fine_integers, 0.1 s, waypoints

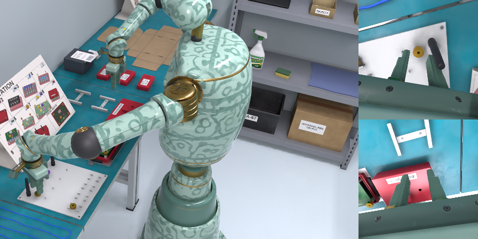R 413 -250 130, 0 -1 -100, -13 -99 1, 32. L 521 353 41, -1 0 -100, 83 -55 0, 32. Base. Camera -62 1337 1226, 8 -79 -61, -98 -18 10
41329,-24976,13000,31272,-2037,78,3210,52117,35339,4108,-27673,-14855,112,3169,0,0,0

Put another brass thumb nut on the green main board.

41353,-25012,13084,31241,-2102,86,3210,52159,35298,3149,-28273,-13810,84,3169,7,-20,-1
